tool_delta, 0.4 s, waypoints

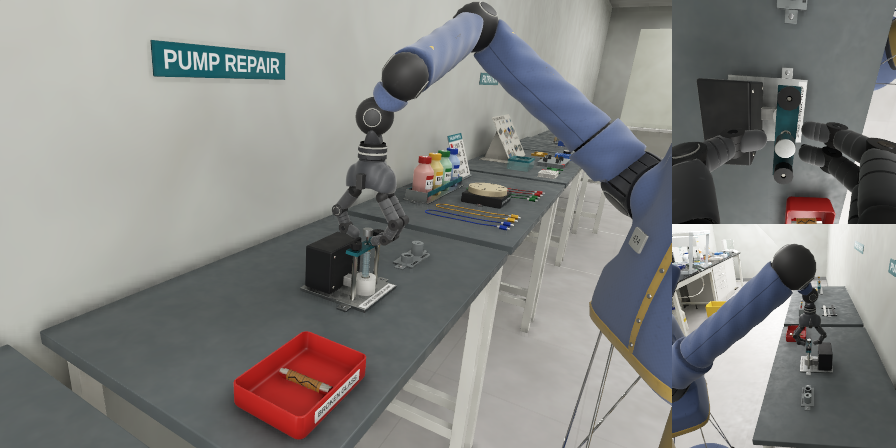R 82 339 930, 0 100 -1, 84 -1 -55, 38, tips 0 -32 159, 15 29 160, -15 29 159. Camera 1289, 1 31 95, 100 -4 0

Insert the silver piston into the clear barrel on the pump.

R500499490500500500502t500499501i500501501m500502500
